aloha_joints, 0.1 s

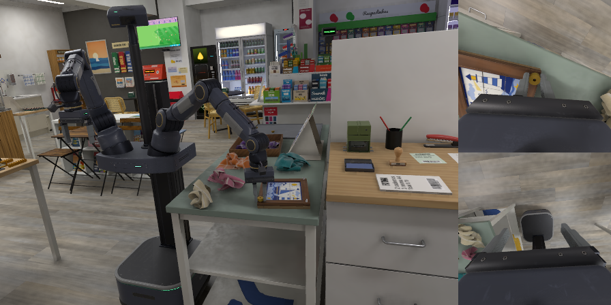R joints -47 35 -18 83 -7 74 34, 445 5 306, 0 0 -100, 0 -100 0, 110. L joints 56 47 -13 63 1 53 -47, 308 699 42, 0 0 -100, 30 -96 0, 22. Torso joints 557. Base. Camera 1419 985 576, -90 -33 -28, -32 95 -8
[0.981, 0.819, -0.224, 1.093, 0.010, 0.927, -0.812, 0.20, -0.814, 0.614, -0.311, 1.445, -0.126, 1.291, 0.586, 1.00, 0.557, 0.000, 0.000, 0.000]

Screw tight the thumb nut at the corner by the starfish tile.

[1.038, 0.814, -0.116, 1.087, -0.082, 0.936, -1.237, 0.15, -0.814, 0.614, -0.311, 1.445, -0.126, 1.291, 0.587, 1.00, 0.557, 0.000, 0.000, 0.000]
